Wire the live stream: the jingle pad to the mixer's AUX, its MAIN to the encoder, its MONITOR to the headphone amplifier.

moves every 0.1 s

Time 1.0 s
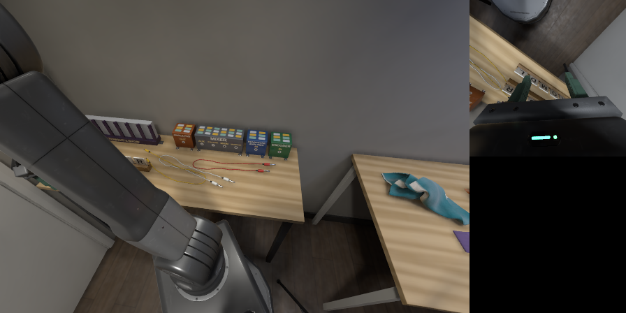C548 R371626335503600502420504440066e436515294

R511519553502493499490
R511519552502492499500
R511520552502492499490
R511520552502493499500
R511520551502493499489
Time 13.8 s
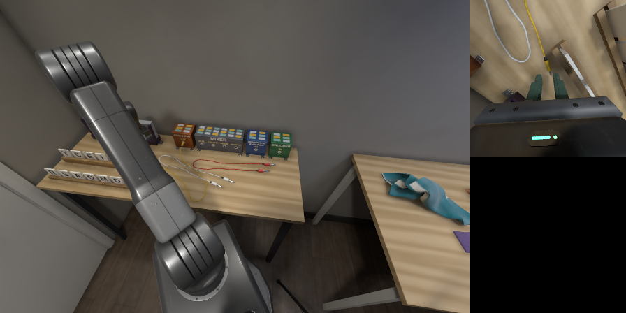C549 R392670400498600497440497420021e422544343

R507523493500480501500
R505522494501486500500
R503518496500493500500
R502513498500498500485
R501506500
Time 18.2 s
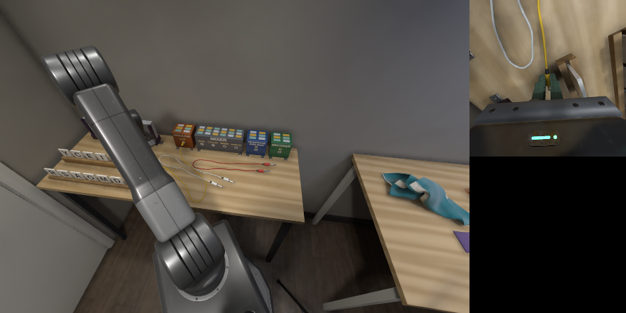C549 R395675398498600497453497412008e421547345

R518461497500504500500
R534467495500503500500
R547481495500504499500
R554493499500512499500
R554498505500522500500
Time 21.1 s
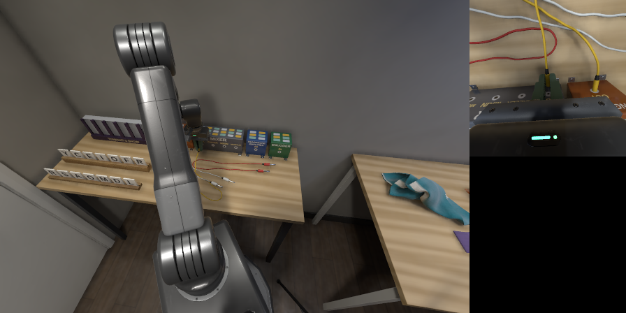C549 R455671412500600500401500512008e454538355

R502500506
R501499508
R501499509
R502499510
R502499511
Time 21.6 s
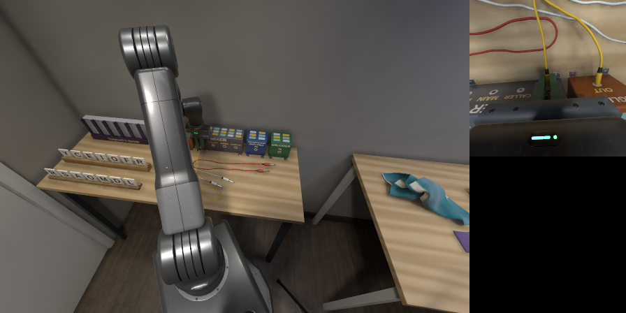C549 R456671416500600500401500512008e455540357

R502499510
R501499508
hold
hold
R501499504
R500499502
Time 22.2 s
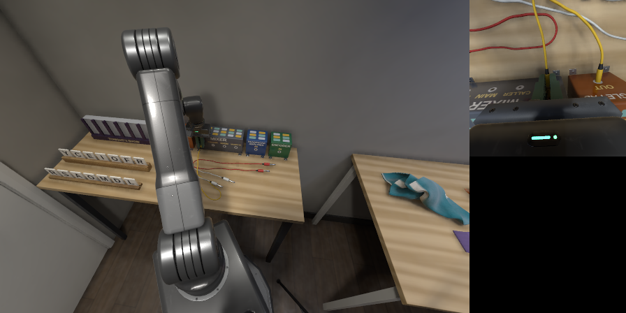C548 R456671417500600499401500512008e455541359

R500499500
R500499498
R500499498
hold
R500499498
hold
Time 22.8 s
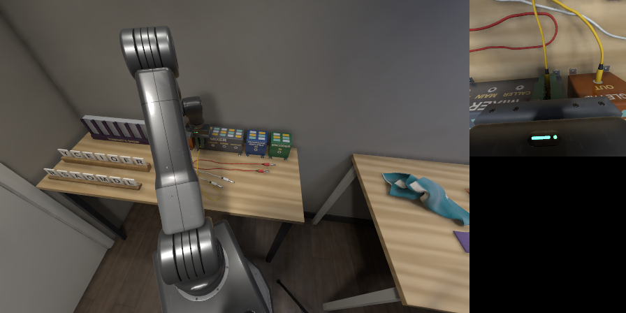C549 R456671417500600500401500512008e455541357

R500499498500500500513
hold
hold
hold
R500498499
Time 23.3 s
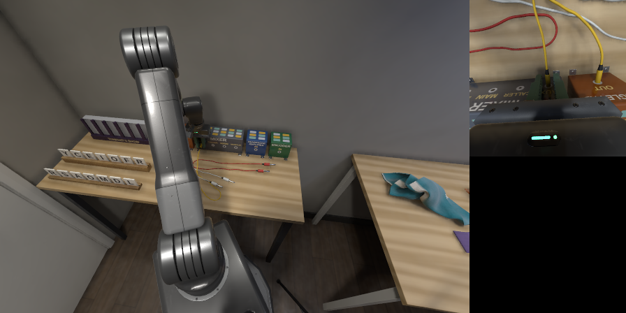C549 R456671416500600500401500512021e455540357

R500493498
R502487496500501500500
R512483489500507500500
R524482483500514500500
R537487482500520500500
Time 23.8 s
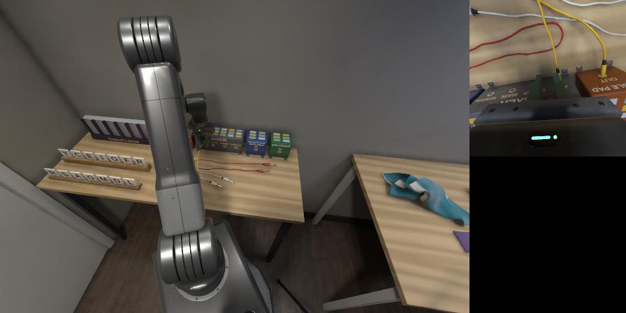C549 R463664412500600500403500526021e459535352

R546494484500523500500
R550499487500525501500
R551500488500525501503
R551499488501525500500
R550499488501524500500
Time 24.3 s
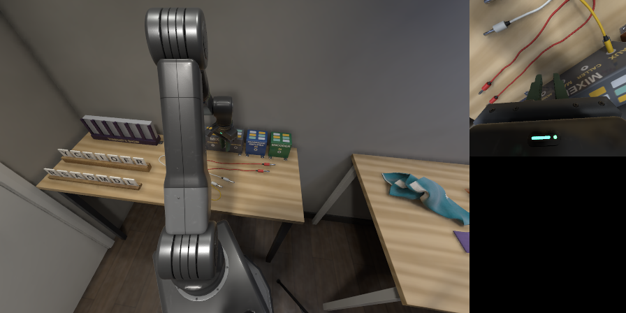C549 R490663405499600501425498566021e473531350

R550499488500524500500
R550499488500525500500
R550499488500525500500
R550499488501524499500
R550500488501525499500
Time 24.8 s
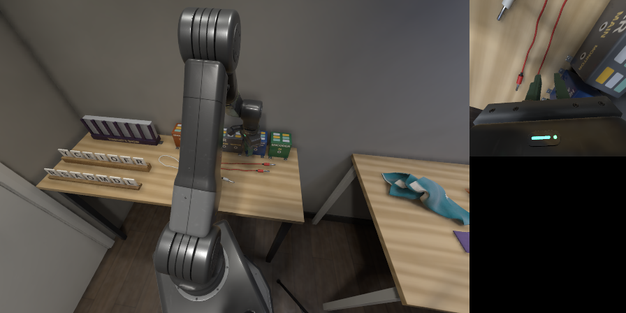C549 R517663400499600503462497593024e488531349

R549500487501525500500
R547501488500525500500
R542502489500525499500
R531502492501519499500
R519501494501512500500
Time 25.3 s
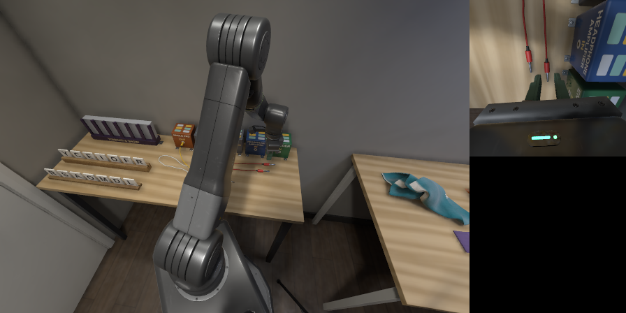C549 R538664395500600504502496600024e501533347

R509501496500506500500
R502500498
hold
hold
R498503500
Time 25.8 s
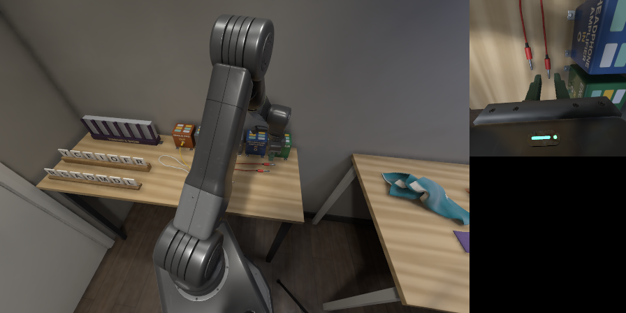C549 R540665395500600504506496600024e503534347

R497509500
R494518501
R492524501
R493525501
R496522500
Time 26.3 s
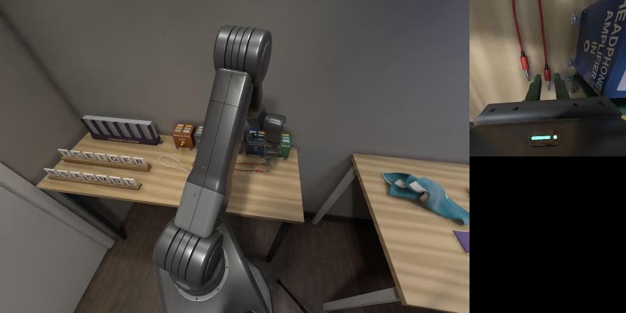C549 R537676396500600503506497600024e503539353

R498516499
R499511499
R500505499
hold
hold
R500499499500499499476
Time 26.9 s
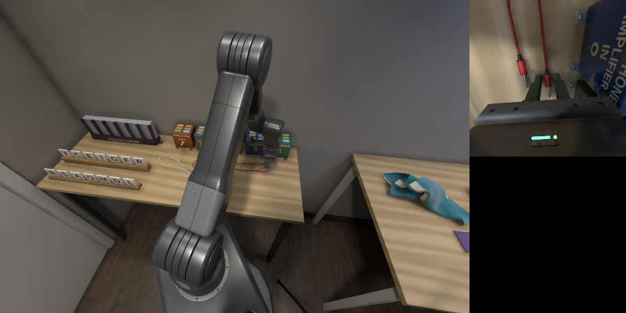C549 R537680396500600503506497600024e504543356

hold
R499499500500500500500
hold
hold
hold
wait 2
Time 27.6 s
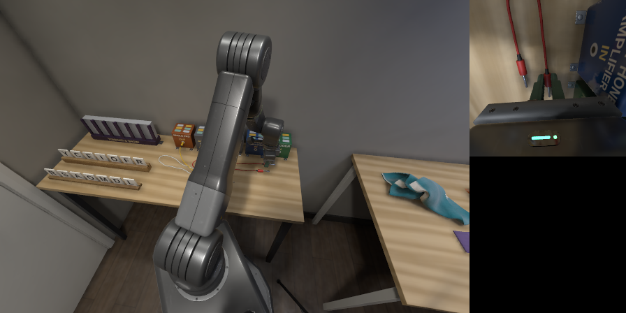C549 R537680396501600503505497600012e504543356

R497493499500498500500
R494485499500495500500
R488473500500490500500
R481465502500485500500
R472468504500479500500
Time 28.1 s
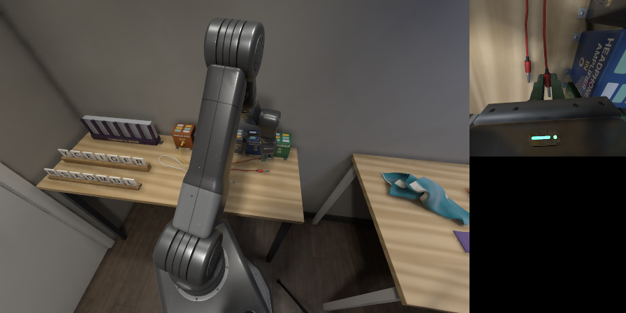C549 R531668397500600504487497599012e499536351

R466478504499473500500
R462489504499470500500
R462497504499470500500
R462500504499470500500
R462501504500470500500
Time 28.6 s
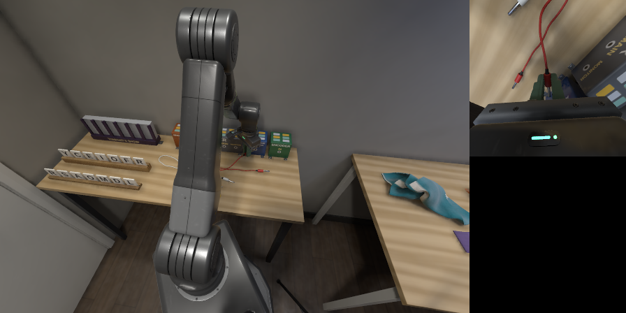C549 R511664399500600501437499578012e487531349

R462500504500470500500
R462500504500470500500
R462500504499470500500
R462501504499471500500
R464506505500472499500
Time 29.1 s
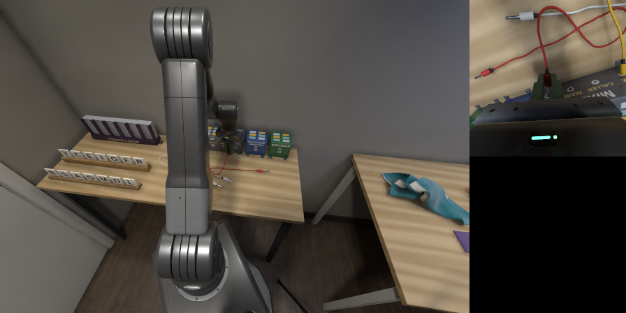C549 R491665402500600500406500533012e476531350

R468511505500475500500
R480514504500483500500
R491513503500492500500
R498508501
hold
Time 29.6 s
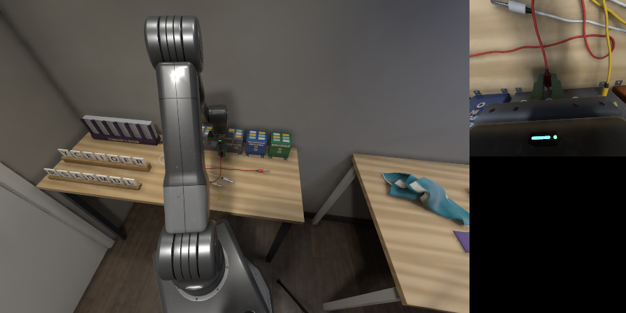C549 R483671403500600500401501512012e470535354

hold
hold
hold
R500498502
R501498505
R502499508
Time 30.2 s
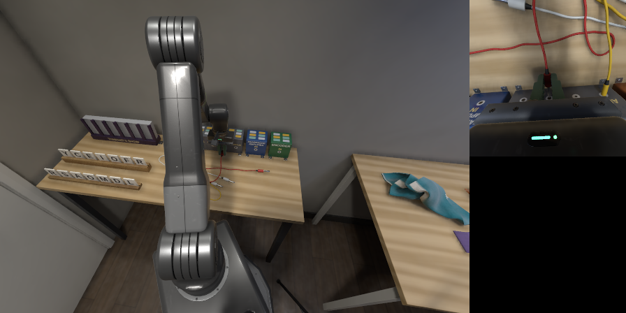C549 R484671405500600500401500512012e470535355

R502499509
R501499511
R501499512501500500500
R502499513
R502499513
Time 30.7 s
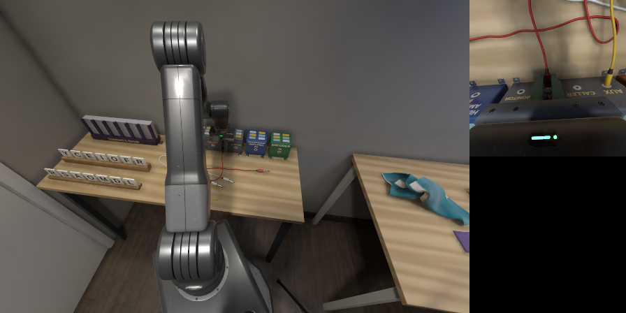C548 R485671411500600499401500512012e471538358

R502499513
R501499513
R501499510
hold
hold
R500499505
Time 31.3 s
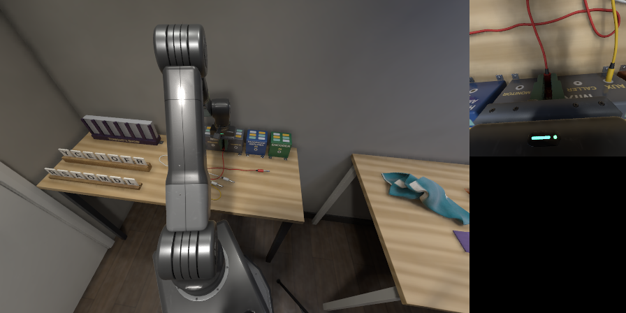C548 R485671414500600498401500512012e471540360

R500499502
R499499500
R499499498
hold
hold
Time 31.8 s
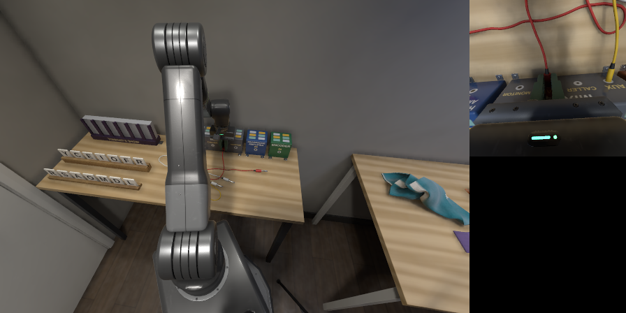C549 R485671413500600500401500512012e471539358

hold
hold
R499498497
hold
hold
R499498497500500500513
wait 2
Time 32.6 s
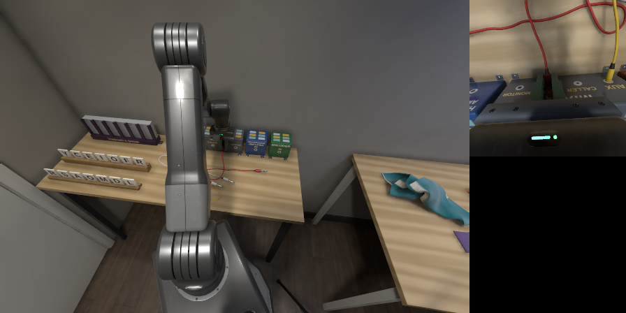C549 R485671413500600500401500512024e471539358

R499498498
R499496498
R499490498
R505485492500504500500
R514482481500511500500
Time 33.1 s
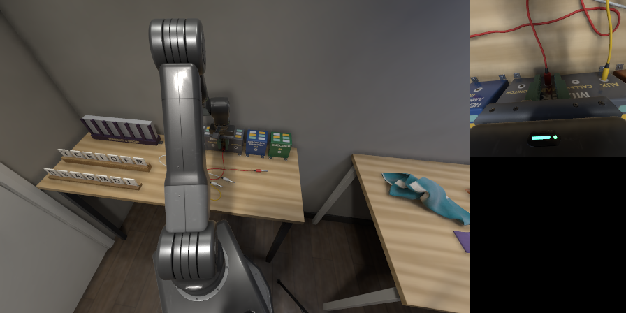C549 R485667411500600500401500514025e472536355

R523484475500520500500
R530491476500528500500
R533497478500534500500
R533499480500536500500
R533499481500536500500
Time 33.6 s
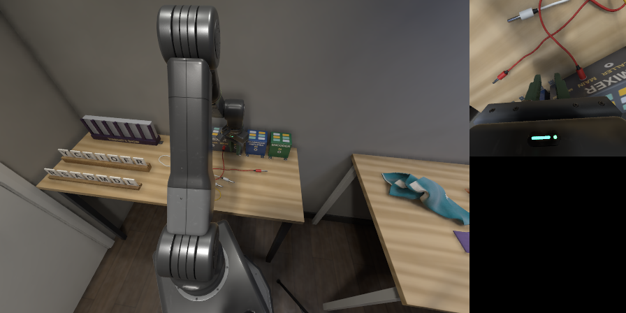C549 R501663400500600500421500562025e480530348

R533499482500536500500
R533499482500535500500
R533500481500535500500
R534501480500535499500
R535502479500533499500
